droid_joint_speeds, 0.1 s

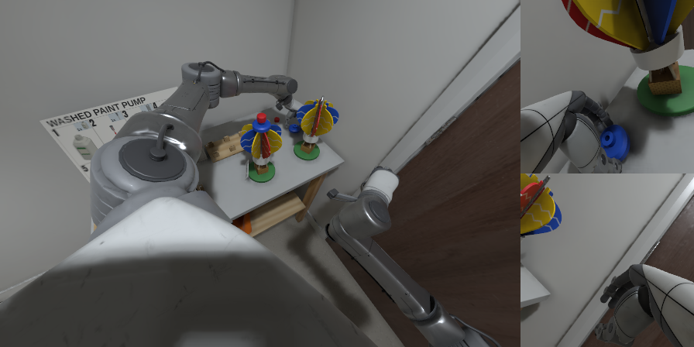R joints 35 21 -67 117 -30 -92 75, 581 1 882, 56 0 -83, 83 0 56, 34, tips 14 26 134, 26 76 136, 7 76 136, -11 43 71. L joints 59 61 -70 69 109 -42 -36, 745 410 788, 0 0 -100, -72 69 -1, 50, tips 13 -14 134, 26 -81 135, 7 -80 135, -11 -44 63. Torso joints 672. Base. Head 43 54. Camera 110 53 1361, 43 40 -81, 69 -73 0

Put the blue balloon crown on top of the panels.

[0.00, 0.00, 0.00, 0.00, 0.00, 0.00, 0.00, 0.67, 0.000, 0.000, 0.000, 0.000, 0.000, 0.000, 0.000, 0.000, 0.000, 0.000, 0.000, 0.000, 0.23, 0.28, 0.01, 0.39, -0.14, -0.15, 0.47, 0.66, 0.000, 0.000, 0.000, 0.000, 0.000, 0.000, 0.000, 0.000, 0.000, 0.000, 0.000, 0.000, 0.000, 0.000, 0.000, 0.00, 0.00, 0.00]
